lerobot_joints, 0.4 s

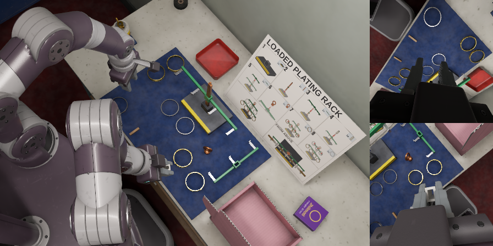R joints -56 33 25 126 79 -31 9, 301 -33 229, 44 -25 -86, -51 -86 -1, 16. L joints 10 1 66 86 1 28 108, 375 245 251, 0 -1 -100, 88 48 0, 32. Torso joints 884. Base. Camera 165 -273 1387, 21 26 -94, 78 -62 1
{"right_j1.pos": -56.1, "right_j2.pos": 33.3, "right_j3.pos": 25.0, "right_j4.pos": 126.0, "right_j5.pos": 78.7, "right_j6.pos": -31.2, "right_j7.pos": 9.1, "right_grip.pos": 17, "left_j1.pos": 10.2, "left_j2.pos": 0.6, "left_j3.pos": 65.9, "left_j4.pos": 85.7, "left_j5.pos": 0.8, "left_j6.pos": 27.7, "left_j7.pos": 107.7, "left_grip.pos": 34, "t1.pos": 883.8, "forward.pos": 0.0, "left.pos": 0.0, "turn_left.pos": 0.0}

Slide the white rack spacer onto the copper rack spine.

{"right_j1.pos": -51.8, "right_j2.pos": 29.2, "right_j3.pos": 24.9, "right_j4.pos": 126.2, "right_j5.pos": 63.6, "right_j6.pos": -31.2, "right_j7.pos": 1.2, "right_grip.pos": 0, "left_j1.pos": 10.3, "left_j2.pos": 0.5, "left_j3.pos": 65.9, "left_j4.pos": 85.7, "left_j5.pos": 0.9, "left_j6.pos": 27.7, "left_j7.pos": 107.6, "left_grip.pos": 34, "t1.pos": 883.8, "forward.pos": 0.0, "left.pos": -0.1, "turn_left.pos": 0.0}
